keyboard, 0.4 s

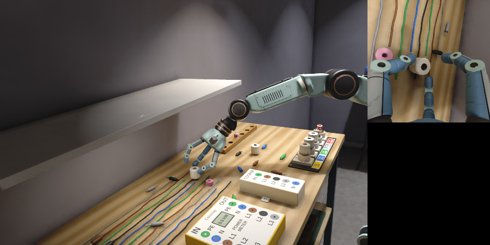R -1 455 922, -69 70 -18, -56 -35 75, 53, tips 0 -34 146, 30 17 146, -30 18 146. Base. Camera 514, -3 30 95, 100 9 0

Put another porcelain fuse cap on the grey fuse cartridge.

> a4 f4 s1 x1
